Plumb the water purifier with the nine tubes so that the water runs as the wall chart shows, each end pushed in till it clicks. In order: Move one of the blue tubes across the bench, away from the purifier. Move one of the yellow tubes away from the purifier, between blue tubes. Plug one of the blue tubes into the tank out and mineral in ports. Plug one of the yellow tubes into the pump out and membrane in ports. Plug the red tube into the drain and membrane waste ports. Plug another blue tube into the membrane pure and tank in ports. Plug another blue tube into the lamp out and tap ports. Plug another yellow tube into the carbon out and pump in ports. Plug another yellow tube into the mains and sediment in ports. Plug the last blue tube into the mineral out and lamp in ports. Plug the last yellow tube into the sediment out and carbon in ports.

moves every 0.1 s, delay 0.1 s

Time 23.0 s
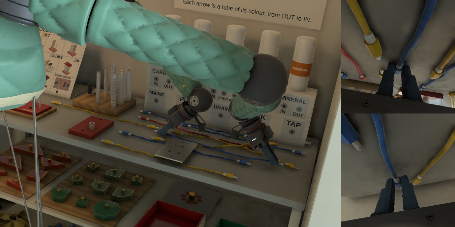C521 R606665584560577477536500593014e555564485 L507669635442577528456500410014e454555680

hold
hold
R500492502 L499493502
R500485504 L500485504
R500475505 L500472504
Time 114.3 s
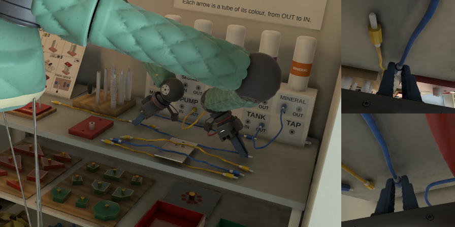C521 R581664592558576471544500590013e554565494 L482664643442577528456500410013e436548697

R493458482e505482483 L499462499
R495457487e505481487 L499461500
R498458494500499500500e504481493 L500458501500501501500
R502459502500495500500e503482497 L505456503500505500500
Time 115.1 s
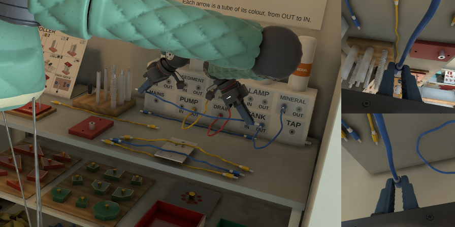C521 R581630588561577480531500595013e558546479 L487631645446577535445500417013e434527700

R510476516502481500500 L523475509501518500500e513482490
R509477519501481500500 L525477508500518500500e514484489
R508480519501481501500 L525480507500517499500e512484490
R506485520501481501500 L526486507500518499500
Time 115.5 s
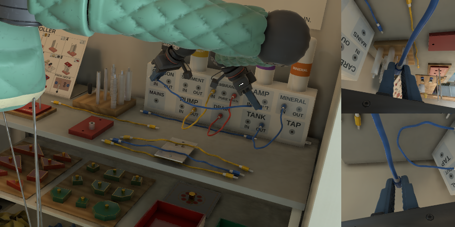C521 R586619596563578499503498600013e559537475 L498619648457576548425500434013e438517697

R505487520502481500500 L527488506500518500500
R503490522502480500500 L529491505500518500500
R502495522502481501500 L529495504500517499500
R501499523502481501500 L532497503500517499500
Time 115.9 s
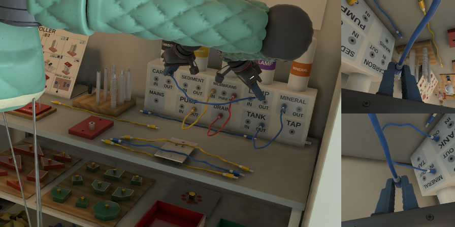C521 R589615604560578519475496597013e559535472 L510615651471576557410499455013e442512692

R499503524502481501500e500504508 L533500502500518500500
R498509524501481500500e501504512 L533503502500518500500
R497515524501481500500e501507516 L533505500500518499500
R495523525502480501500e500515515 L534509500500518499500
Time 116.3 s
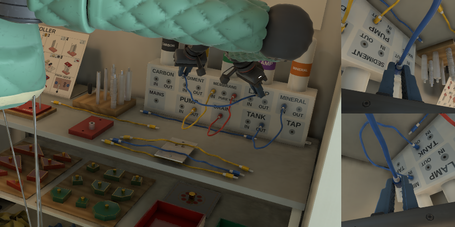C521 R590616614551578536449494586013e559534473 L525615651486576563402499480013e448509688

R495524526502480501500e500513520 L537508499500517499500
R493533524502481500500e500515525 L536513497500517499500
R492541524502482500500 L536517497500517499500
R491543526501481501500 L537515497499517499500
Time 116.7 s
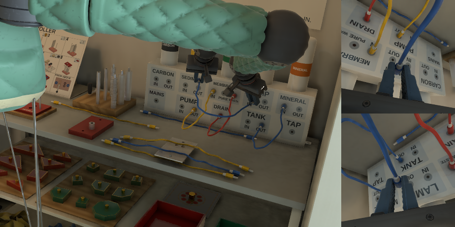C521 R589629625538577551426492567013e559539479 L541620650503576565400499506013e453512683

R491547526501481501500e497517541 L537517496499517500500
R493543526501483500500 L533518499500515499500
R495539524501487500500 L530520504500513499500
R497529519501492500500 L521519507499509499500
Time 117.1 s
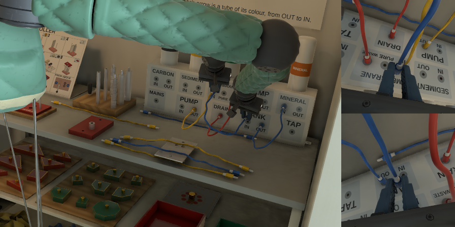C521 R586649637521577561411490544013e558545492 L557628649519576562404499529013e459517677

R499517514 L510514509
R499507508500499500500 L503507508
R498502503 L499502504500500500500
R497499500
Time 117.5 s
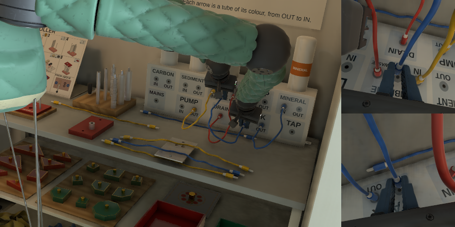C521 R587658643516576563408489537013e557549501 L564634652524577560407500537013e460522676

hold
hold
hold
hold
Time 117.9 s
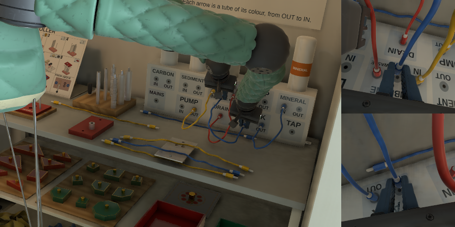C521 R587658643516576563408489537013e557549502 L564635652524577560407500537013e460522676

hold
L498499500
hold
hold
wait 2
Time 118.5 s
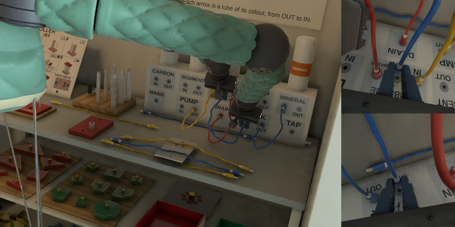C521 R587658643516576563408489537013e557549502 L564635653524577560407500537013e460522676

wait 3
R499498500 L497497502
R501497500 L496496504
R501496502 L496496505
R500497503 L497497505
R500498504 L499497506
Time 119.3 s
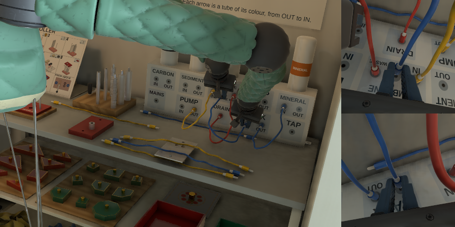C521 R588658644516576563408489537013e557549502 L563634654524577560407500537013e459521677

R500498505e496502517 L501498507
R500498507e496505521 L502498508
R501498509 L501498509
R501499510 L502499511
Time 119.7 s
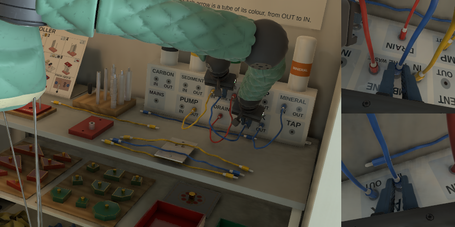C521 R590657646516576563408489537013e556548506 L564634657523577560407500537013e459521678

R502498512 L504499514
R502498511 L503499512
R502498512 L504499512
L503499510
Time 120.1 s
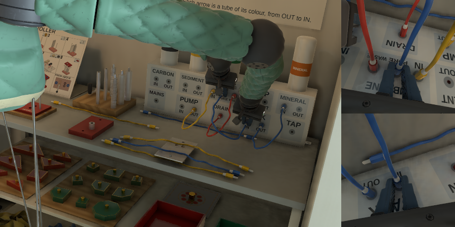C521 R591657649516577562408489537013e556549509 L565634659523577559407499537013e458522679

R500498506 L502499508
R499498503 L501499505
R498498500 L500499502
hold
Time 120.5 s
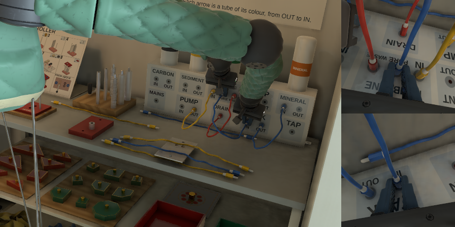C521 R591657650516577562408489537013e555549510 L565634660523578559407499537013e458522679

L499499503
hold
hold
R497498500500500500500 L498498500500500500500
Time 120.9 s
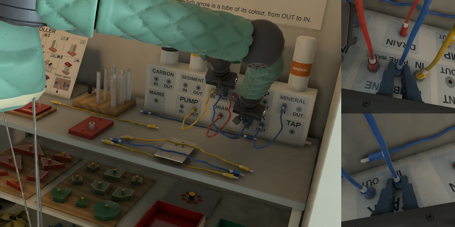C521 R591657650516577562408489537013e556549509 L565634660523577559407500537013e458522679

hold
hold
hold
R496497499
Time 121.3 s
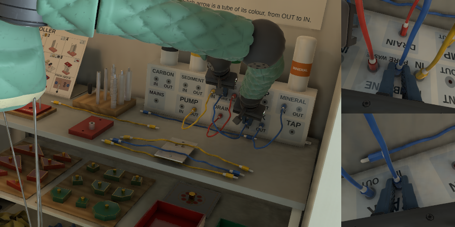C521 R591657650516577562408489537013e556548509 L565634660523577559407500537013e458521679

hold
hold
hold
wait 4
R496497499500500500510 L498498500500500500510
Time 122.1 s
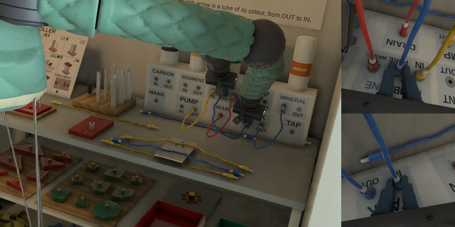C521 R591657650516577562408489537013e556548509 L565634660523577559407500537013e458521679

hold
hold
hold
R497498499 L498498500
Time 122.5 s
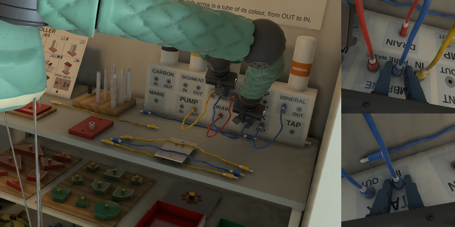C521 R591657649516577562408489537023e556548509 L565634660523577559407500537023e458521679

R497495497500500499500 L498495498501500499500
R497489493 L496490496
R496478487500502499500 L487484494500496500500
R495466482500503499500e504484485 L477480494500492500500
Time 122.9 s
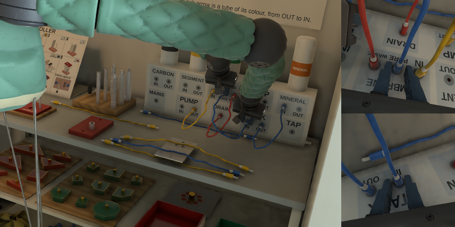C521 R591655648516576562408489537023e556547507 L564632659524576560407500537023e458520679

R496462483499505499500e504484488 L468485502500487500500
R498465487499506499500e502486491 L460493511500483500500
R498470490499506499500e501489494 L458498516500481500500
R500468492499506499500 L458497518500480500500
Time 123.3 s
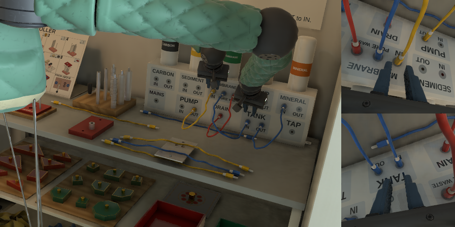C521 R590641641522576561410491543023e558539497 L552627659513576563402500520023e453516683

R498473490499507499500 L459499516500481500500
R497475490499507499500 L459498514500480500500
R497479490499507499500 L460498512500480501500
R496484491499506499500 L461498512500480501500
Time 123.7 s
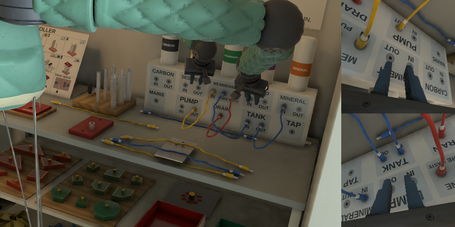C521 R590629637529577557415493552023e559534490 L535626667496577564400501492023e446516690

R494489493499506499500e500500507 L462498512500480500500
R494492494499507499500e499500507 L463499511500480500503
R493494495499507498500 L465503510500481500500
R492493494499507498500 L467506508500481500507
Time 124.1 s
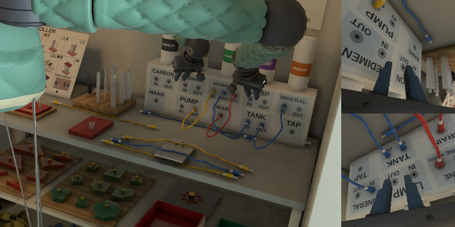C521 R589625634535577553420495560023e559532488 L519626672477577560407501463025e439518696

R490494494499507499500 L466514507500480501500
R491488496499507499500 L469516506500481500510
R489486497499506499500 L470522506500481500500
R487485498499506499500e500496511 L471527505500481500512
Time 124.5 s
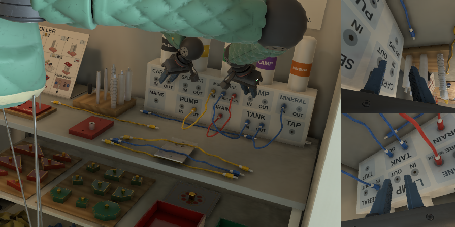C521 R586622632542577548427497568023e559532487 L506631675461577551421501439042e432523701

R486484498499506499500 L473532504500481500500e495530503
R486483499499506499500 L474536503499481500510
R487482499499506499500 L476535503500481500500
R487488498499506499500 L477536501500483500500
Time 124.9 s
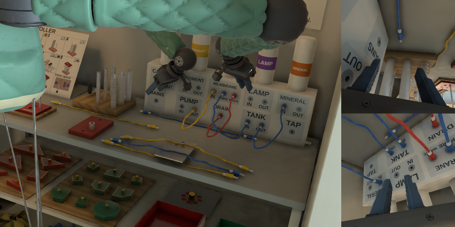C521 R581615631547577543433499574023e559528488 L495645677448577538442500419064e427533704

R491495498499505499500 L486527500500490500500
R496504499 L494518500500496500500
R498506499 L499508499
hold
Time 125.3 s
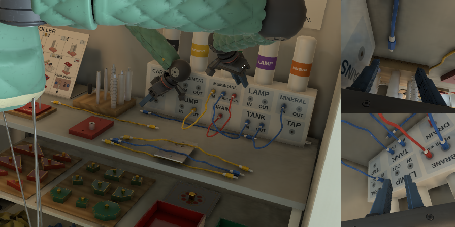C521 R577613631551577539438501579023e559528490 L489657678442577528456500410064e424543705

L500498499
hold
hold
hold
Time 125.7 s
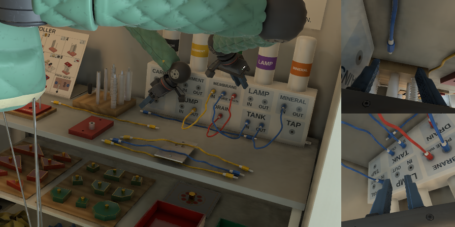C521 R577614631551577539438501579023e559529490 L489658678442577528456500410064e424543705

R499499499 L500498499
R499499498
L500498498
hold
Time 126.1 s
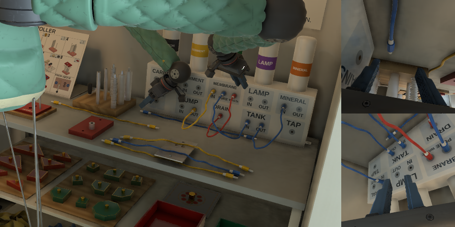C521 R577614631551577539438501579023e559529490 L489658678442577528456500410064e425543705

L499498499
hold
L499501499500499500507
L499507497500496500500
L499515496500495500511
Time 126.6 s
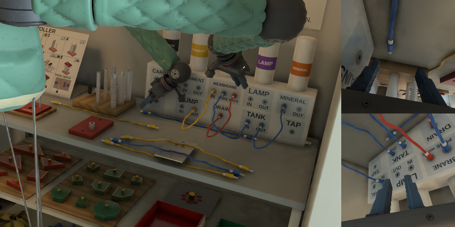C521 R577614631551577539438501579023e559529490 L489658678442577528457500410064e425543705

L499521496500495500500
L499521496
L499515498
L499509498500499499500
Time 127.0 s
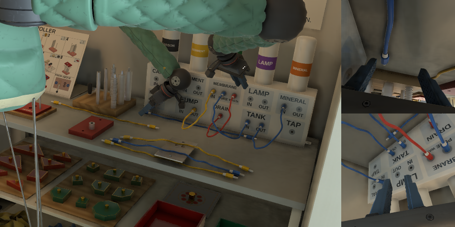C521 R577614631551577539438501579023e559529490 L489667677440576524462500407075e426549703

hold
L499499500500500500500
L499499500500500500460
L499499500500500500460
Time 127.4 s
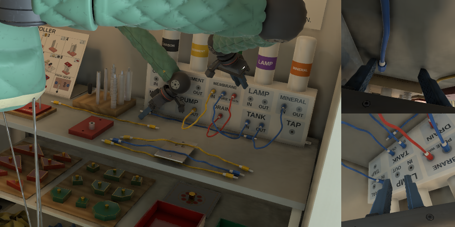C521 R577614631551577539438501579023e559529490 L489669676440577524463500407075e427551703

L499498500500500500460
L499498499500500500460
L499498499500500500464
hold
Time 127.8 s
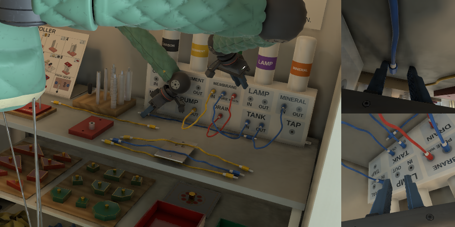C521 R577614631551577539438501579023e559529490 L489669676440577523463500407035e426551703

hold
hold
hold
hold
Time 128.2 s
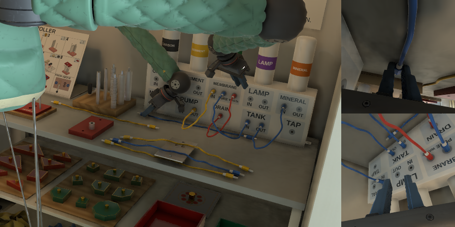C521 R577614631551577539438501579023e559529490 L489669676440577523463500407013e426551703

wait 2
L497494495
L494489490
L489482481500499500500e502492500
L484478472500498500500
